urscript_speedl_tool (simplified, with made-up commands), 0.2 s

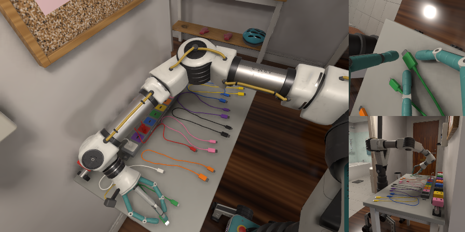R -68 662 124, 58 68 -45, -54 73 42, 31, tips 0 -21 199, 19 12 200, -19 11 199. Base. Camera 681, -3 79 62, 100 4 0

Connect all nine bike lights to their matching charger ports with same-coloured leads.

speedl(in_tool([0.000, -0.006, -0.005, 0.00, 0.00, 0.00]), a=5)
rq_move(210)
set_thumb([0.000, 0.000, 0.000])
set_index([-0.004, -0.005, -0.004])
set_middle([0.000, 0.000, 0.000])
set_base([0.000, 0.000, 0.00])
